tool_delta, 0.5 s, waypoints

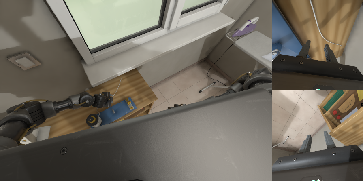R 257 734 197, -5 95 31, -99 -8 8, 40. L -204 784 313, 13 89 43, -7 -43 90, 46. Base. Camera 848, 0 90 44, 100 0 0

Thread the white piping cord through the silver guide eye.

R500500500 L476553548485495418500 B500500500
